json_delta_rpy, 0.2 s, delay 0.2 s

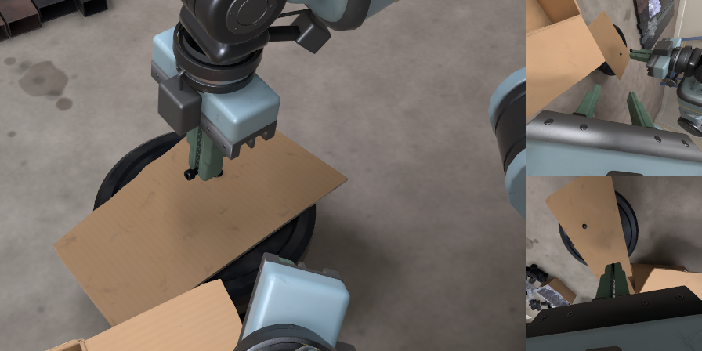R 443 -211 295, 11 -5 -99, -58 81 -10, 4. L 402 -3 375, 1 -76 -65, -31 -62 72, 49. Camera 430 312 889, -5 -64 -76, -100 6 1

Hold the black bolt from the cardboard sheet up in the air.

{"right": {"position": {"x": -3.0, "y": 15.0, "z": 9.1}, "rotation": {"roll": -2.0, "pitch": -2.2, "yaw": 4.9}, "grip": 0.00}, "left": {"position": {"x": 5.1, "y": 0.0, "z": -2.4}, "rotation": {"roll": -6.0, "pitch": -1.0, "yaw": -1.9}}}
